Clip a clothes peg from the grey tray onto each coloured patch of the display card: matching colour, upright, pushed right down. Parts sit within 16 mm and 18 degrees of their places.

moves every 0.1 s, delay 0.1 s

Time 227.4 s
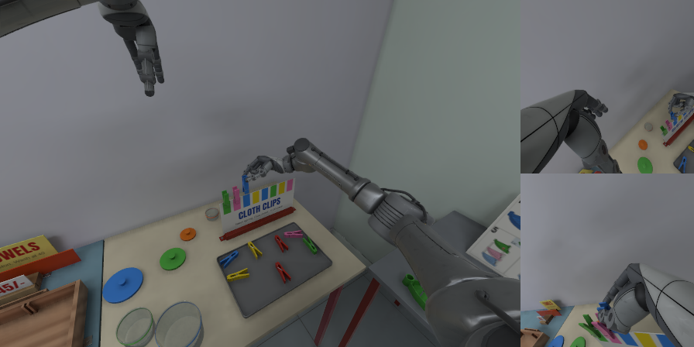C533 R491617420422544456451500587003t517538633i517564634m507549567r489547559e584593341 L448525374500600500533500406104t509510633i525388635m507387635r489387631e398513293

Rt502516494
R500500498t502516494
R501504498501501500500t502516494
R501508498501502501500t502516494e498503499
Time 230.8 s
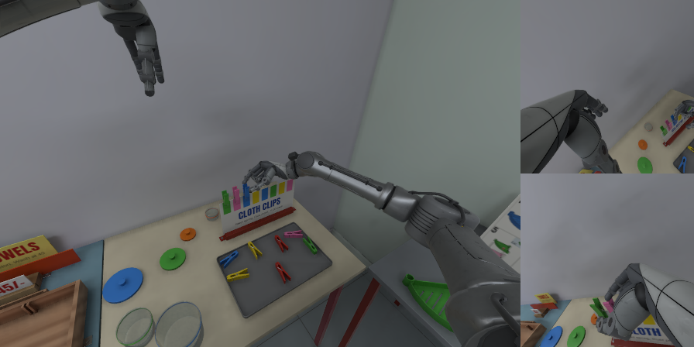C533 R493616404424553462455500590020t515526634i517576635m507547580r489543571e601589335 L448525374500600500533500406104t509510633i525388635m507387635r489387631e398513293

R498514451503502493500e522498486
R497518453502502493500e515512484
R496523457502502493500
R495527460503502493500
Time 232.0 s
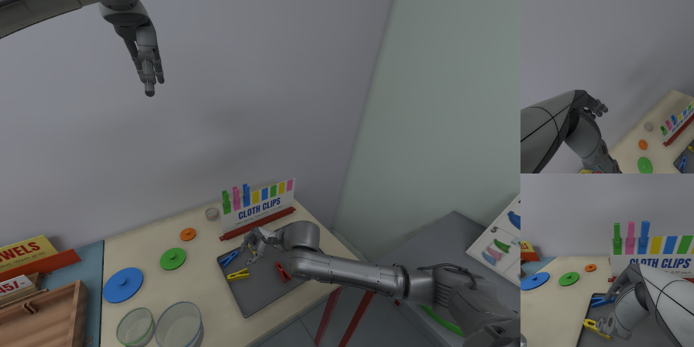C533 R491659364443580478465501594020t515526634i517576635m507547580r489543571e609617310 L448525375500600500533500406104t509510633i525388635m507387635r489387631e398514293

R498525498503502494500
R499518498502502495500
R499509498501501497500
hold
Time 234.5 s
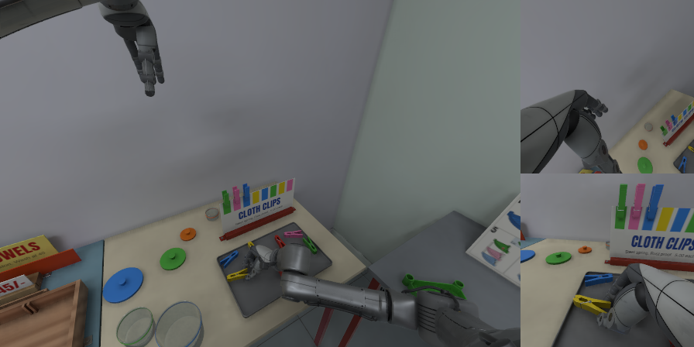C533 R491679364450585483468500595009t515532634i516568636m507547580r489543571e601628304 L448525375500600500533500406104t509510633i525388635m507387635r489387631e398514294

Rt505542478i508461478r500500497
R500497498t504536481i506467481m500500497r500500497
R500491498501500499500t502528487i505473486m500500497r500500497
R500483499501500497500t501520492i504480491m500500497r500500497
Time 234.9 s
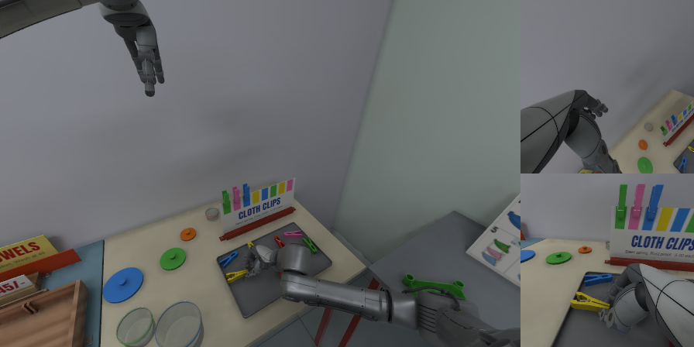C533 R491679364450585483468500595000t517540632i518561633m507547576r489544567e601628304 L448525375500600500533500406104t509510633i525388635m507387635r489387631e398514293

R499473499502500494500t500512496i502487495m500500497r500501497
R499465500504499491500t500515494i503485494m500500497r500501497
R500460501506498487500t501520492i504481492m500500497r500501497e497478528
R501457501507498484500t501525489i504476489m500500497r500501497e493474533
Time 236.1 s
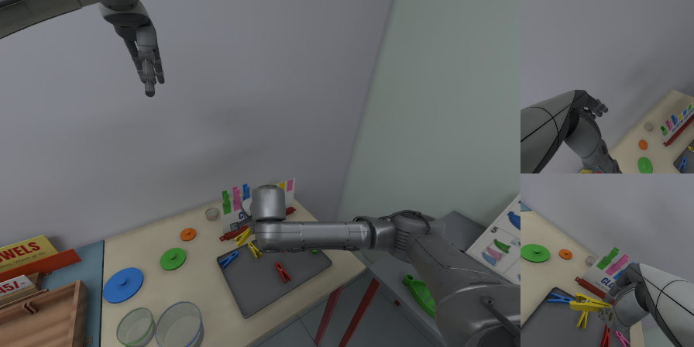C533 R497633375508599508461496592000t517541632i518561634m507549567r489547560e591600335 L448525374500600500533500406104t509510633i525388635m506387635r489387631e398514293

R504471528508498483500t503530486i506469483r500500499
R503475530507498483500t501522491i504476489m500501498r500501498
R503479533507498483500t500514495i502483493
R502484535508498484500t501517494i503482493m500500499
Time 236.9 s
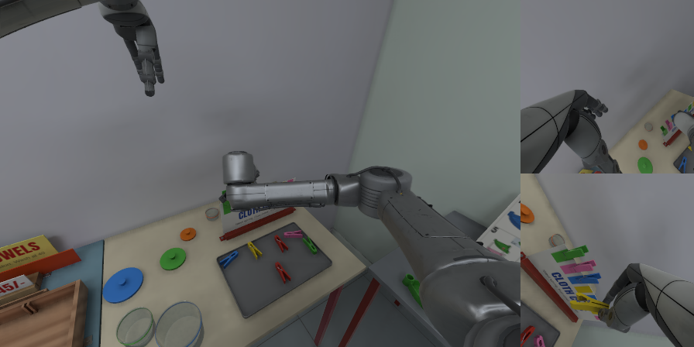C533 R501616406555578530454498589000t517540633i517561634m507549567r489547560e573578349 L448525374500600500533500406104t509510633i525388635m507387635r489387631e399513293

R493502534508498484500t503535482i507467481
R491504529508498485500t504536481i508465479m500500501
R492504520507498487500t504535482i507465480
R493503512506498490500t503534483i507466481
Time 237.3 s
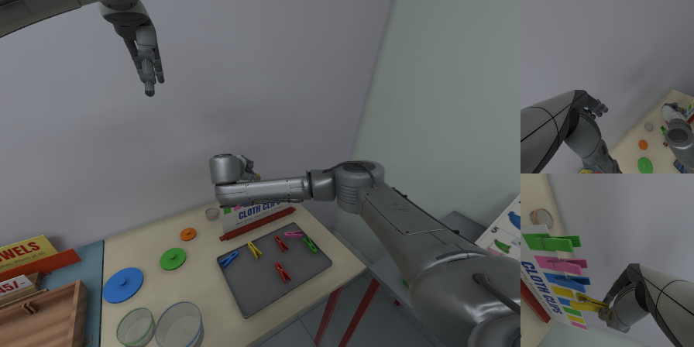C533 R499616421571559538452500588000t517540633i518561634m507549567r489547560e560575351 L448525374500600500533500406104t509510633i525388635m507387635r489387631e399513293

R497502504503498495500t503533484i507468482
Rt502529487i505472485
R501499498t501521492i504479491m500500499r500501499
Rt500513496i502486495m500500498r500501498
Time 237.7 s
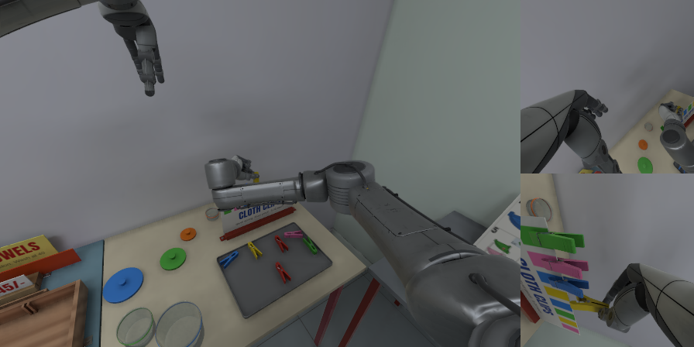C533 R498616423574553542451500587000t517540633i518561634m507549567r489547560e556576351 L448525374500600500533500406104t509510633i525388635m507387635r489387631e399513293

Rt499511497i501489496m500500499r500501499
Rt500511496
R500500499t500512496i502490496m500500501r500500501
Rt500513496
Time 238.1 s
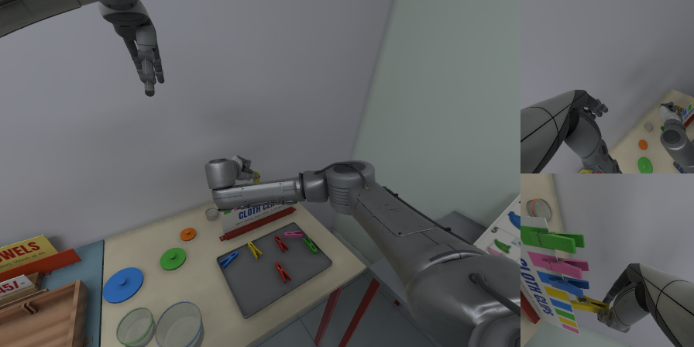C533 R498616423574553542450500587003t516537634i517562635m507549566r489547559e556576351 L448525374500600500533500406104t509510633i525388635m506387635r489387631e399513293

Rt500515495i502487495r500499501
R500499498t500517494i502484494
Rt501518494i503483494
Rt500519494i503482493
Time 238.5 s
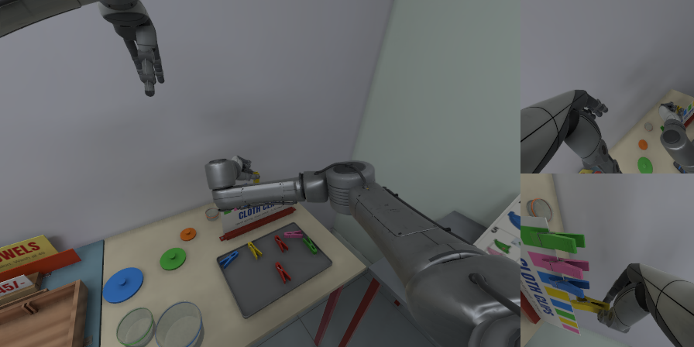C533 R498616423574553542450500587003t516537634i517563635m507549567r489547560e556576351 L448525374500600500533500406104t509510633i525388635m507387635r489387631e399513293

Rt500519494i503482493
Rt500517494
Rt500516494
Rt500515495i503484494
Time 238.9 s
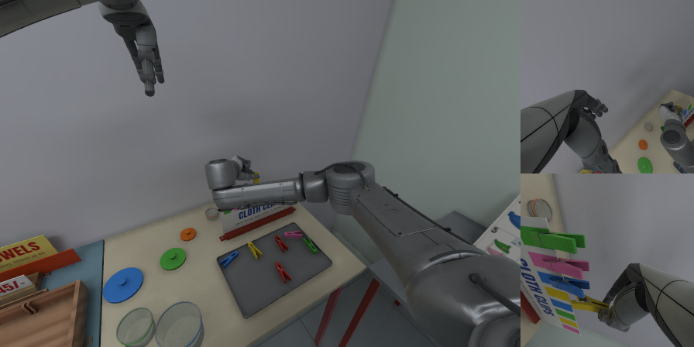C533 R498617423574553542450500587000t517539634i517562635m507549567r489546560e556576351 L448525374500600500533500406104t509510633i525388635m507387635r489387631e399513293

R500501498500500501500t500514495i503485494
R500504498500500502500t500514495
R500508499500500502500t499514495e498503499
R500512499t500514495e496504499
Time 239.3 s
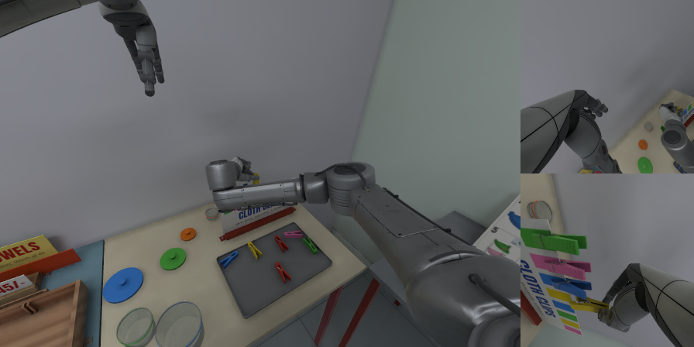C533 R498618423573554542450499587001t517538634i518562635m507549567r489546560e556577350 L448525374500600500533500406104t509510633i525388635m507387635r489387631e399513293

R500513498t500515495i502486495
R500514498t500515495
R500512499t500515495
R500508499t500514495
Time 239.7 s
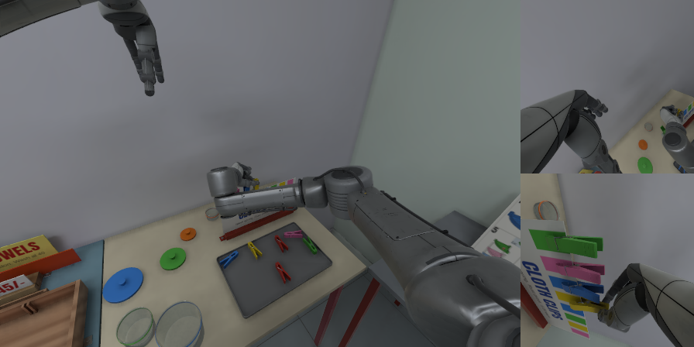C533 R498625423573555542451499587002t517538634i519562635m507549567r489546560e555579350 L448525374500600500533500406104t509510633i525388635m507387635r489387631e399513293

R500505498t500507498i501493498
R500502498t500499500i500499500
R500501499i500500499
R500501499i500497499
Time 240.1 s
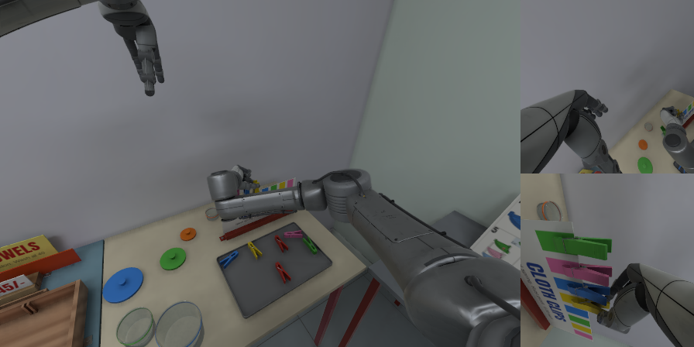C533 R497627423572555542450499587009t516533635i518568637m507549567r489546560e555581349 L448525374500600500533500406104t509510633i525388635m507387635r489387631e399513293

Rt500503499i500497499
R501500498i500497499
Rt500499499i500501499m500500501r500499501
Rt499495499i499505499m500499506r500498505
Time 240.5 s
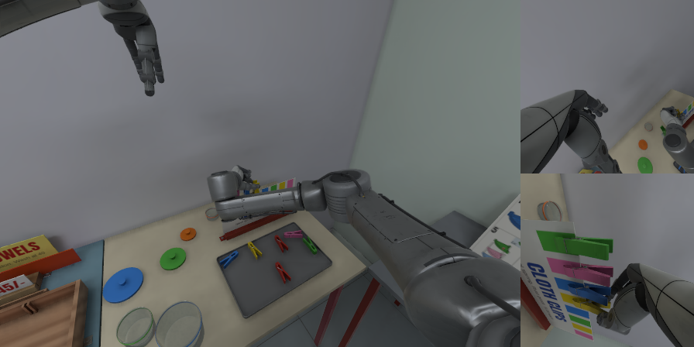C533 R497627423572555542450499587010t516532635i518568636m507549567r489546560e555581349 L448525374500600500533500406104t509510633i525388635m507387635r489387631e399513293

Rt499494499i499506499r500499506
R500496498t499496500m499500506r500499506
R500488498i500501500m499500506r500499506
R500480495500500501500t500500501m500499505r500499505
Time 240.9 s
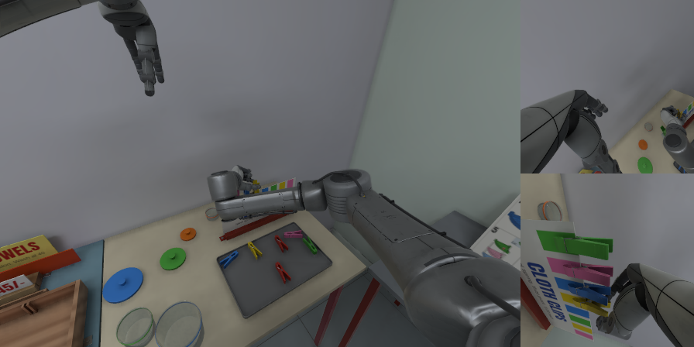C534 R497626423572555542450499587018t515527634i517574635m507548574r489544567e555581349 L448525374500600500533500406104t509510633i525388635m507387635r489387631e399513293

R500474487499499502500i499499500m500499504
R497474477498499502500t500501500m500499503e509488502
R491482465497498503500m500500502e505494501
R484492457496498504500e501502499
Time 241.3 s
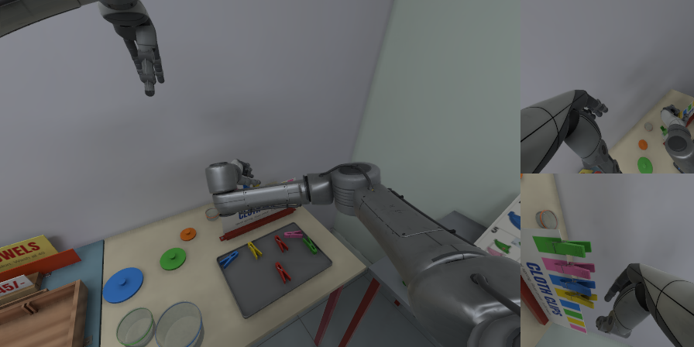C533 R496617416570558542449499586017t515527634i516574635m507547579r489544571e559577350 L448525374500600500533500406104t509510633i525388635m507387635r489387631e399513293

R480501455496498505500e494508498
R478509457496498505500
R477516459496498504500
R477522461496497504500
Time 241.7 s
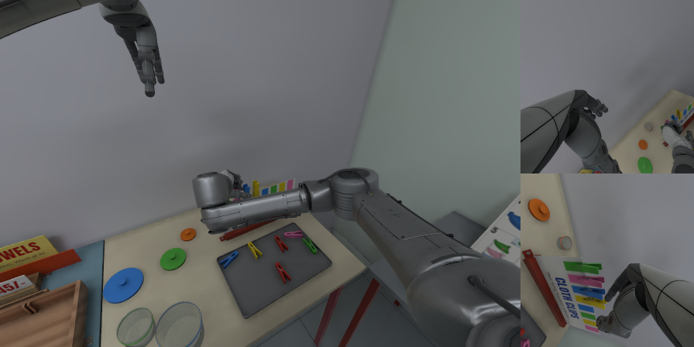C533 R488619397563565541445500584016t515528634i516574635m507547580r489544571e558580350 L448525374500600500533500406104t509510633i525388635m506387635r489387631e399514293

R478526464496497505500
R479530467496498505500e486522492
R481533471496498505500e488521492
R483537475497497505500e491523490
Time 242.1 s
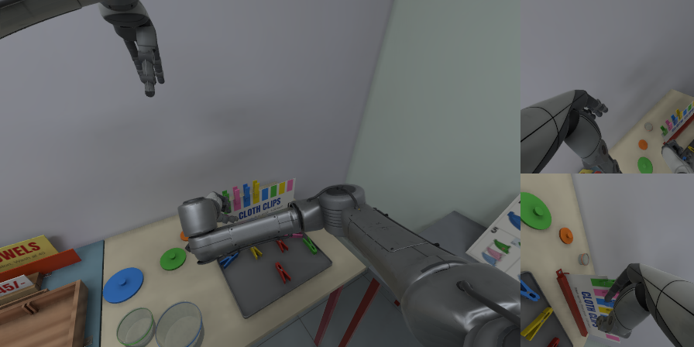C533 R478632382557572540442501581016t515528634i516574635m507547580r489544571e553589347 L448525374500600500533500406104t509510633i525388635m507387635r489387631e399513293

R487541480497497505500e495524489
R490543484496497505500e498524488
R493546488496497505500e501523488
R495545491496497506500e504520489
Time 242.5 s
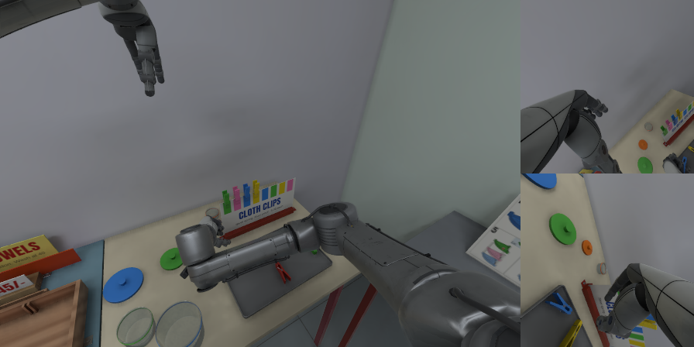C533 R472651374550578538438501579016t515528634i516574635m507547580r489544571e550599342 L448525374500600500533500406104t509510633i525388635m507387635r489387631e399513293

R499539495496497506500
R500532498497497505500
R501523499498497504500
R501514499498498503500
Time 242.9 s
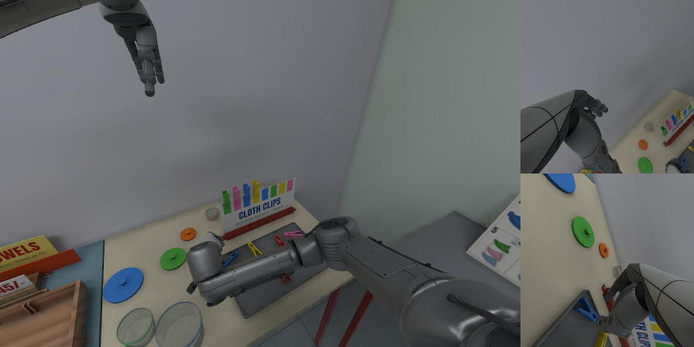C533 R470668373543583536435500576016t515528634i516574635m507547580r489544571e552607337 L448525374500600500533500406104t509510633i525388635m507387635r489387631e399513293

R501506500499499502500
hold
hold
hold
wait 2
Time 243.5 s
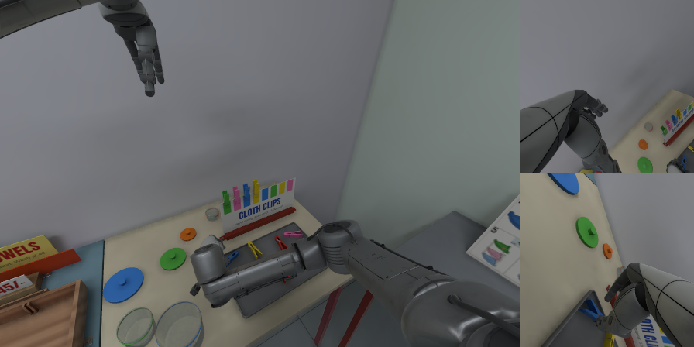C533 R470670373540584535434500575016t515528634i516574635m507547580r489544571e554609336 L448525374500600500533500406104t509510633i525388635m507387635r489387631e399514293

R501498499
hold
hold
R501507499
R501514499
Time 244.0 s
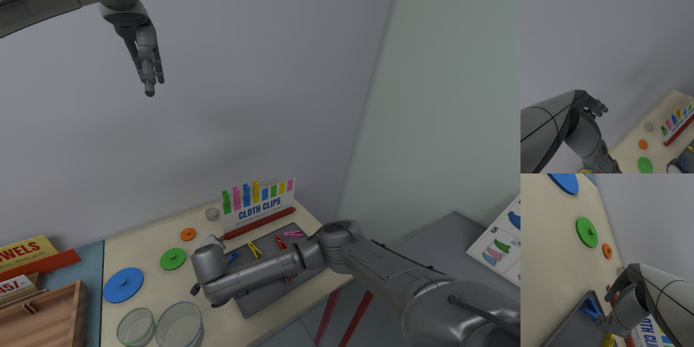C533 R471670373540584535434500575016t515528634i516574635m507547580r489544571e554609337 L448525374500600500533500406104t509510633i525388635m507387635r489387631e399514293

R500516499
R500514500e496503498
R500511499
R500507499
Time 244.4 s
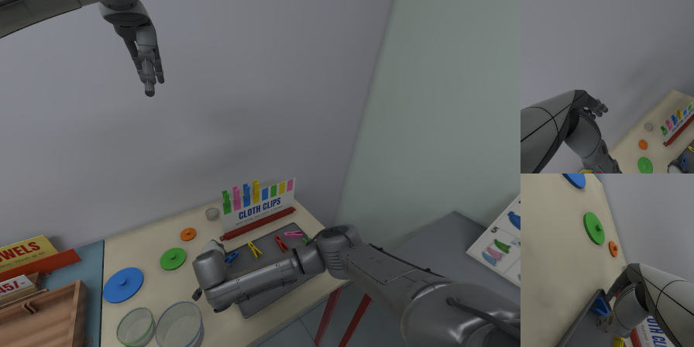C533 R471677373540584535434500575016t515528634i516574635m507547580r489544571e553611335 L448525374500600500533500406104t509510633i525388635m507387635r489387631e399513293

R498501501
R497496503t500501500
R498498502t501505500i500496500
R500502499t501508500i500493500
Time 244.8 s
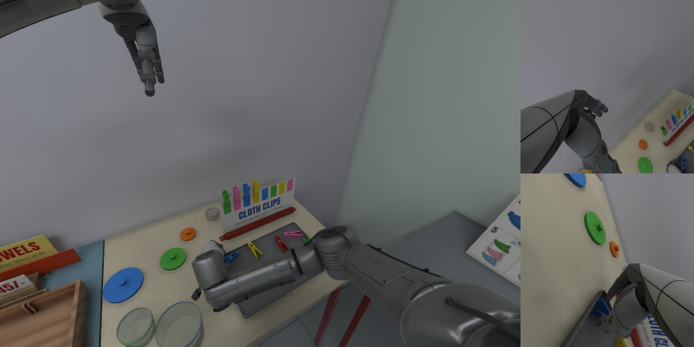C533 R470678374540584535434500575016t515528634i516574635m507547580r489544571e552612335 L448525374500600500533500406104t509510633i525388635m507387635r489387631e399513293

R501503498t502510500i501490500
Rt500503499i501496499
Rt501518493i503482493m500500498r500500498
Rt504534484i506467484m500500496r500500497
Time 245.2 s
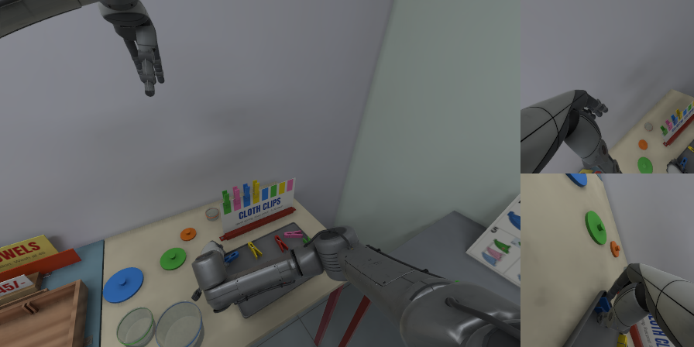C533 R470679374540584535434500575008t516533634i517569635m507547580r489544571e552612334 L448525374500600500533500406104t509510633i525388635m507387635r489387631e399513293

Rt506542478i508461479r500500497
Rt505539480m500500497r500500497
R500497499t503532484i505470484m500500497r500500497
R500490499499500501500t502525489i504477489m500500497r500500497
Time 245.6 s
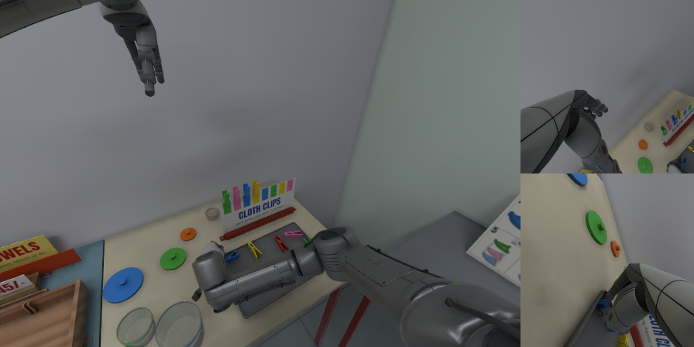C533 R470679374540584535434500575000t517541632i518562633m507547575r489544567e552612334 L448525374500600500533500406104t509510633i525388635m507387635r489387631e399513293

R501482500498500502500t501517494i503484494m500500497r500501497
R503473502497501505500t500513496i501487496m500500497r500501497
R504466503495502509500t501513495m500500497r500501497e517485510
R506461506492502512500t501516494i501484494m500500497r500501497
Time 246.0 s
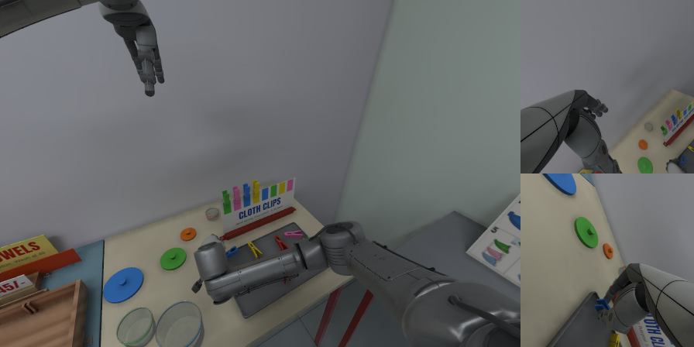C533 R470671374535588532435499576003t516537633i518565635m507547571r489545563e555610336 L448525374500600500533500406104t509510633i525388635m507387635r489387631e399513293

R509458509490501513500t502522491i503479491m500500497
R511458511489502514500t503527489i505475489m500501498r500501499
R512459513489502515500t503530487i505472486e531481506
R514461515489502515500t504531485i506471485m500501499e532479505
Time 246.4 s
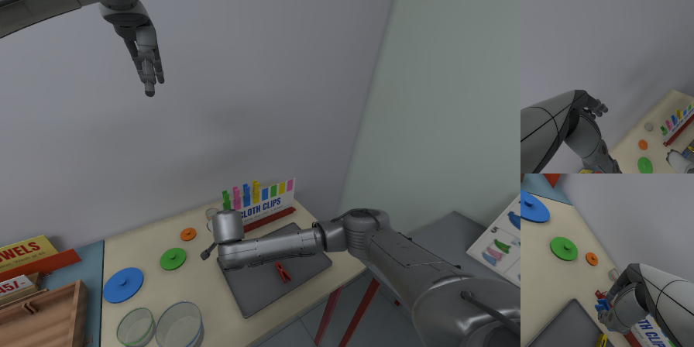C533 R473653378517597517437497578002t517538633i517564634m507548568r489546560e568602340 L448525374500600500533500406104t509510633i525388635m507387635r489387631e399514293

R517462517490502515500t503531485i506470484e531480503
R518464519490502515500t502528487i504472486
R520466521490502515500t501520492i503479491m500501499r500501498
R522469523489502515500t501512495i502487495
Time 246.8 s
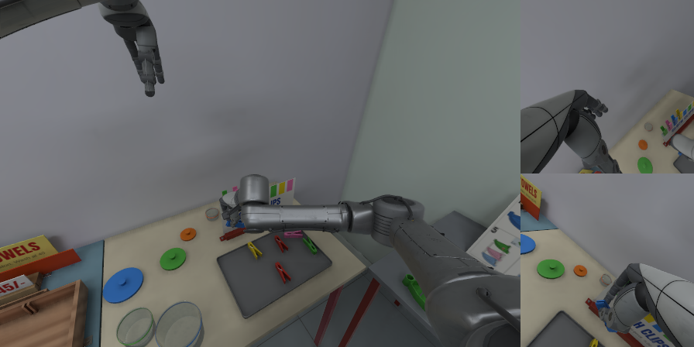C533 R479637386494600501440496580000t517541632i518562633m507549567r489546560e582593341 L448525374500600500533500406104t509510633i525388635m507387635r489387631e398514293

R523471525489502515500t500513495r500501499
R523474527490502515500t501517494i503483494r500500501
R524477527490502514500t502517494i503483494
R526480528490502514500t501518494i502484494m500499501
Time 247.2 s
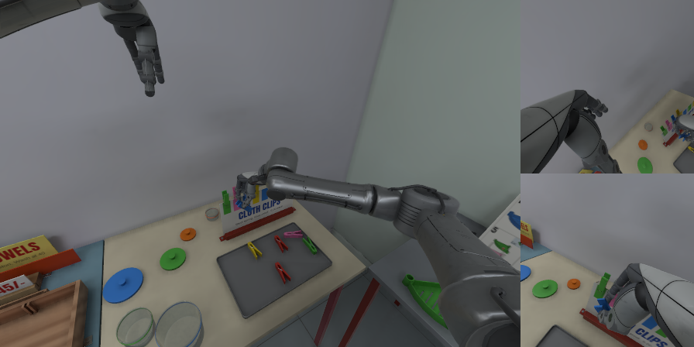C533 R489626397472595485443496582005t516537633i517566635m507549567r489547559e594586340 L448525374500600500533500406104t509510633i525388635m507387635r489387631e398514293

R526482530490502515500t502522492i503479492
R526485531489502515500t503526489i504475489
R526488532490502515500t504530486i506471486
R526491533490502515500t504533484i505468483
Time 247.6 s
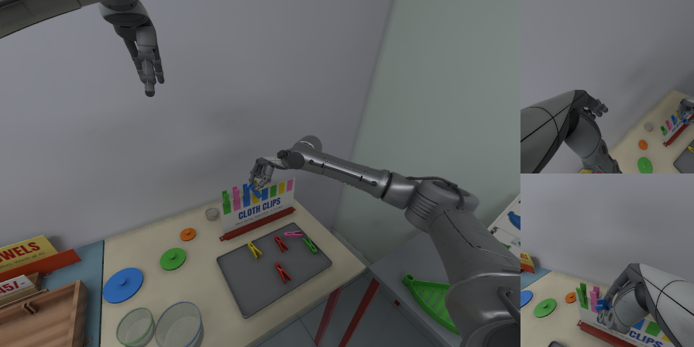C533 R499618411451583472446497584002t517539633i521564634m507548567r489547560e600581339 L448525374500600500533500406104t509510633i525388635m507387635r489387631e398514293

R524494533490503514500t504535482i503466480
R519498531490503514500t504535482i506466481
R514501527490502514500t505536481i507464480
R507503519492501512500t505536481i507464479
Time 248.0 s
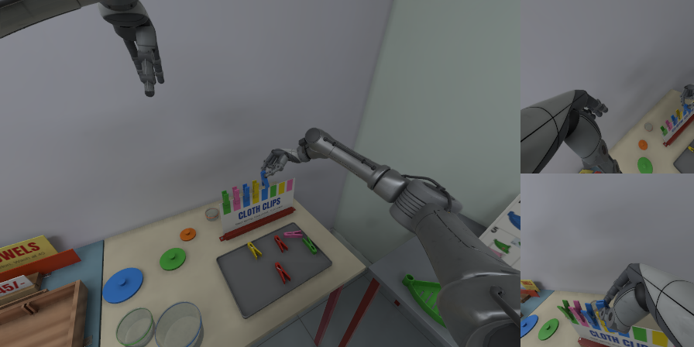C533 R509616425433564462450499587000t517541632i518563634m507549568r489547560e593583341 L448525374500600500533500406104t509510633i525388635m506387635r489387631e398514293

R501504512494501509500t504535481
R499502504497501504500t505535481
R499499499t505535481
Rt504532484i507467482
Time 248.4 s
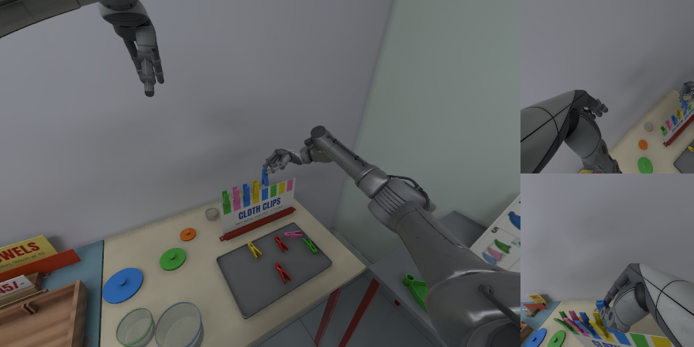C534 R509617430426553458451500587000t517542632i518563634m507549568r489547560e583585344 L448525374500600500533500406104t509510633i525388635m507387635r489387631e398513293

Rt503525489i505473487m500501499r500500499
Rt501517493i503480492m500501498r500501499
R499499498500500500500t501513495i503484494m500501499r500500499
R498498497t501514495
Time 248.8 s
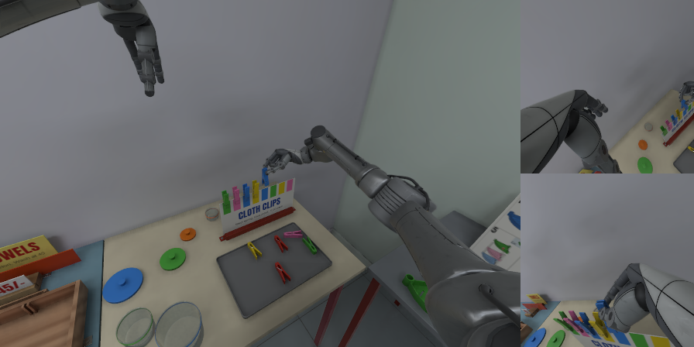C533 R509617430426553459451500587001t517540633i517564634m507549566r489547559e583585344 L448525374500600500533500406104t509510633i525388635m507387635r489387631e398513293

Rt502517494m500499501r500499501
R499498497t502519494
Rt502520493i502483493
Rt502520493
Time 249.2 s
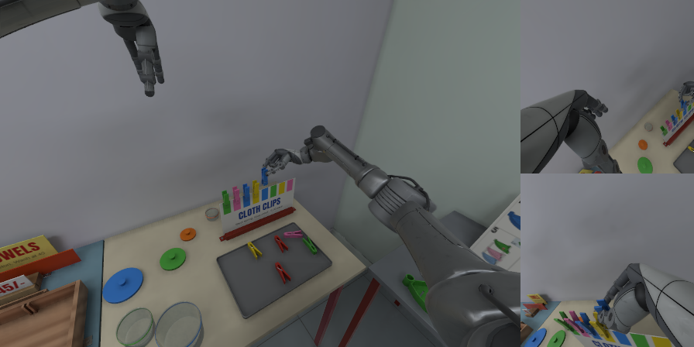C533 R509617430426553458451500587004t516536634i518564635m507549567r489547560e583585344 L448525374500600500533500406104t509510633i525388635m507387635r489387631e398513293

Rt503520493
R500503498499501501500t503520493i503483494
R501511498497502502500t503520493
R502515498497502501500t503520493
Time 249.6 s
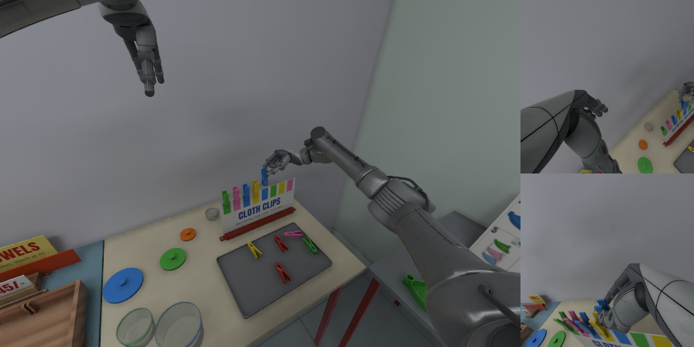C533 R509618430425552458452501588004t516536634i517565635m507549567r489546560e583585344 L448525374500600500533500406104t509510633i525388635m506387635r489387631e398513293

R501514498498501500500t503519493i503482493
R499513497t503519493
R499513497
R499512497
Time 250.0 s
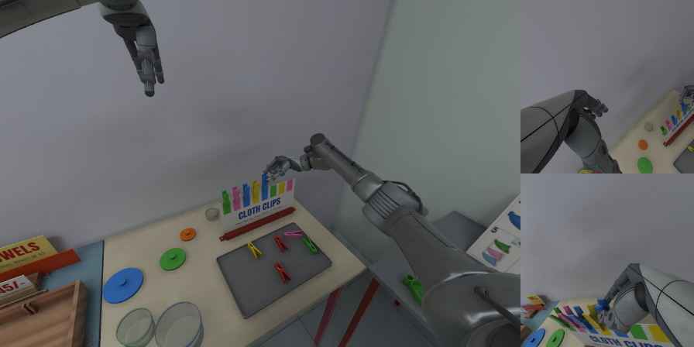C534 R510625430425550458453503588004t516537634i517565635m507549567r489546560e580588344 L448525374500600500533500406104t509510633i525388635m507387635r489387631e398513293

R499508497t502518494i503483494
R500504498t501509497i501492497
R500501498t500499500i499500500
Ri500499500
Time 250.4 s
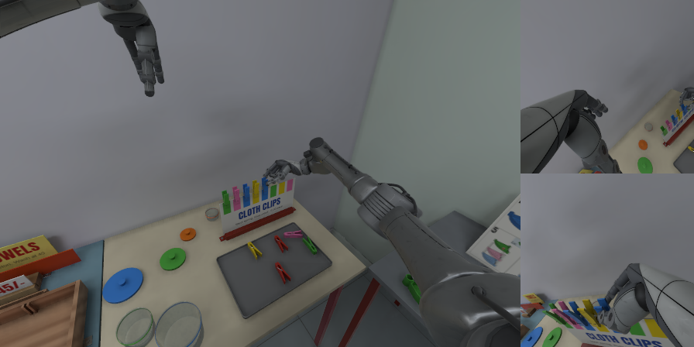C534 R510629430424550458453503588007t516535634i517567635m507549567r489546560e577589344 L448525374500600500533500406104t509510633i525388635m507387635r489387631e398513293

Ri500499500
R499499497t500501499i500499499
Ri500500499
Rt499496499i500504499m500500501r500499501
Rt499492500i500508500m500497504r500498505
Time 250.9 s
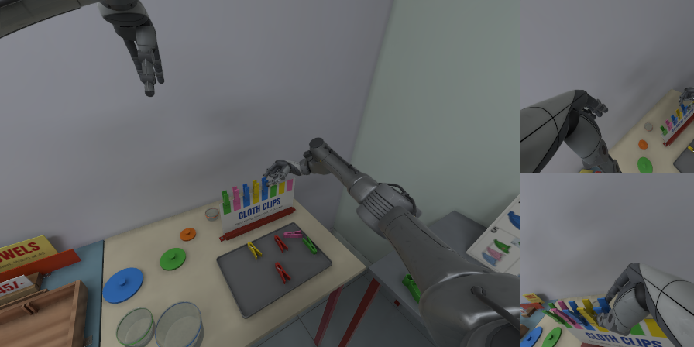C533 R510629430425550458453503588010t516533634i516568635m507549567r489546560e577589344 L448525374500600500533500406104t509510633i525388635m507387635r489387631e398513293

Rt499492500i500508500m499498509r500499506
Ri500504501m499499510r500499506
Rt500499501r500499506
R500497496r500499505
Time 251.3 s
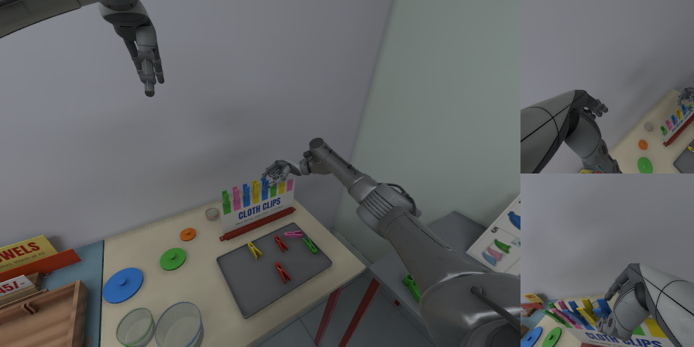C534 R510629430425550458453503588020t514525634i516577635m507546575r489545566e577589344 L448525374500600500533500406104t509510633i525388635m507387635r489387631e398513293

Ri500499500m500500502
Rt500501500m500501502
hold
R499498497
R499496497
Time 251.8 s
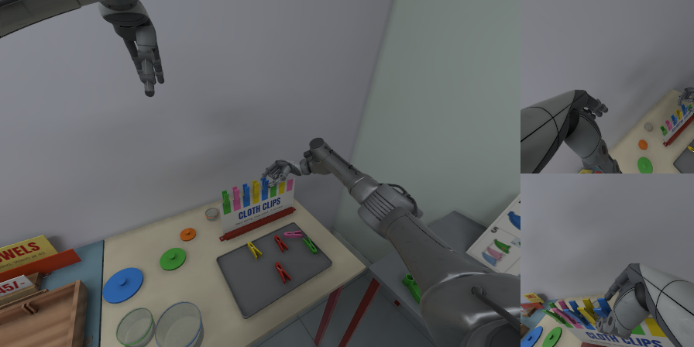C533 R510629430425550458453503588020t514525634i517577636m507547579r489544571e578589344 L448525374500600500533500406104t509510633i525388635m507387635r489387631e398513293

R500490496
R502483495e507492501
R505478492500502496500
R508475488499504492500
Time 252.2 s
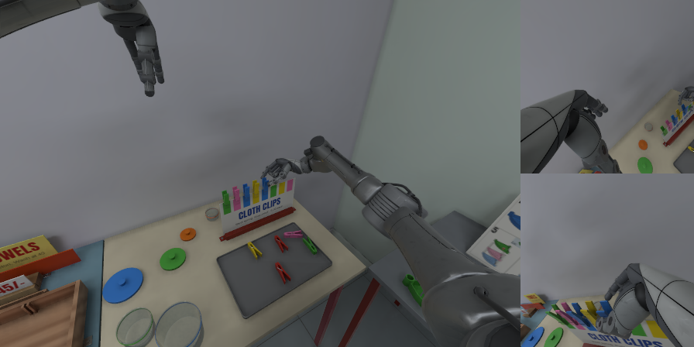C534 R510626429425551458453503588020t514526634i517577636m507547580r489544571e581588343 L448525374500600500533500406104t509510633i525388635m506387635r489387631e398513293

R512479483498506488500
R515485480497508485500
R517491479497509484500
R518495480498509484500
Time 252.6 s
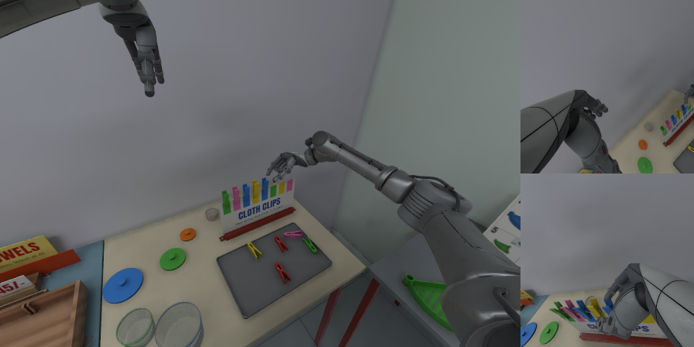C533 R516618424431562463462513592020t514526634i517577636m507547580r489544571e599581339 L448525374500600500533500406104t509510633i525388635m507387635r489387631e398514293

R519499481498508484500
R519502481497508484500
R518505482497509484500
R518507483497509484500
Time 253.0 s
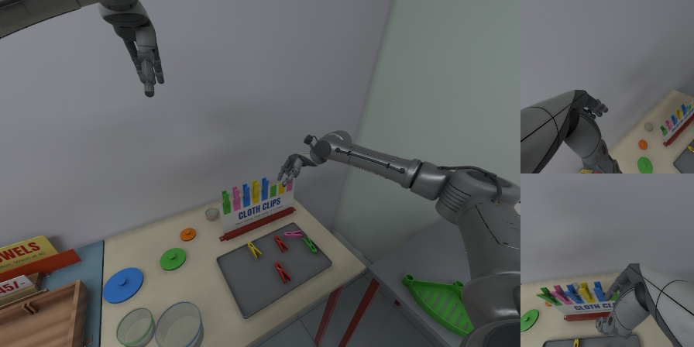C533 R525619416444577469480523595020t514526634i517576636m507547580r489544571e611571334 L448525374500600500533500406104t509510633i525388635m507387635r489387631e398514293

R518509484497508483500
R517511485497508483500
R515513485497508483500
R515515486497509483500
